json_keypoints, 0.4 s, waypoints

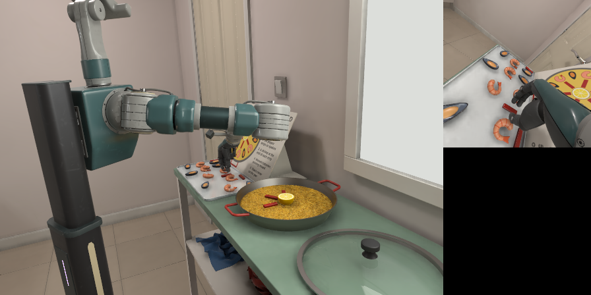R 500 -87 47, -1 1 -100, 52 85 1, 20, tips 15 29 125, 23 63 125, 6 64 126, -10 40 66, -21 39 60. Base. Camera -451 -848 475, 75 61 -27, 61 -79 -7
{"arm": {"points": [501.4, -88.4, 166.9, 490.0, -103.9, 46.8, 510.8, -70.1, 47.0], "thumb": [14.5, 29.2, 124.7], "index": [23.5, 63.5, 125.2], "middle": [6.2, 64.1, 125.7], "ring": [-9.7, 40.1, 66.0], "little": [-21.5, 39.4, 59.7]}, "base": [0.0, 0.0, 0.000]}

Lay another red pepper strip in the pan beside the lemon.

{"arm": {"points": [498.2, -78.9, 152.9, 487.0, -94.2, 32.8, 507.3, -60.6, 33.0], "middle": [6.2, 64.1, 125.6], "ring": [-9.8, 40.1, 65.7], "little": [-21.3, 39.4, 59.8]}, "base": [0.0, 0.1, 0.000]}
